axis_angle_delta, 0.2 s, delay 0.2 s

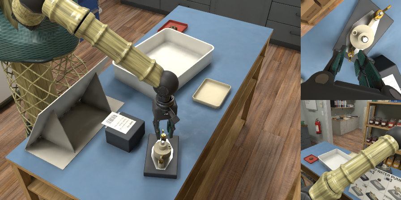R 730 -648 87, 0 1 -100, -95 -31 -1, 34. Base. Camera 798 -1484 989, -11 74 -67, 99 14 0

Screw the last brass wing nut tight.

position: 0.1 0.0 1.1; rotation: -0.01 0.00 1.00 38.7
base: 0.0 0.0 0.0
